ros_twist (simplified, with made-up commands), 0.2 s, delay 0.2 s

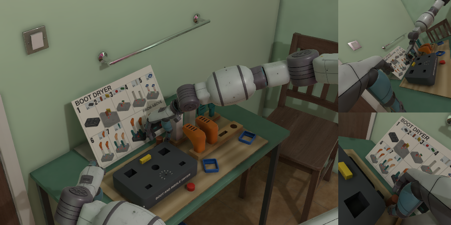R 900 -252 62, 1 0 -100, 100 0 1, 45, tips 21 26 154, 30 91 154, 6 91 154. L 867 247 213, 18 -38 -91, -38 82 -42, 119, tips 22 14 152, 30 -130 154, 6 -130 154. Base. Camera 271 1013 1183, 34 -74 -58, -91 -42 0

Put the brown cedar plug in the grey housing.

right_twist: {linear: {x: 0.000, y: 0.000, z: 0.000}, angular: {x: 0.00, y: 0.00, z: 0.00}}
right_gripper: {position: 0.037}
right_thumb: {thumb_x: 0.001, thumb_y: 0.030, thumb_z: -0.005}
right_index: {index_x: -0.005, index_y: -0.021, index_z: 0.000}
right_middle: {middle_x: 0.000, middle_y: -0.016, middle_z: -0.001}
left_twist: {linear: {x: 0.000, y: 0.000, z: 0.000}, angular: {x: 0.00, y: 0.00, z: 0.00}}
left_gripper: {position: 0.119}
left_thumb: {thumb_x: 0.000, thumb_y: 0.000, thumb_z: 0.000}
left_index: {index_x: 0.000, index_y: 0.000, index_z: 0.000}
left_middle: {middle_x: 0.000, middle_y: 0.000, middle_z: 0.000}
cmd_vel: {linear: {x: 0.000, y: 0.000}, angular: {z: 0.00}}
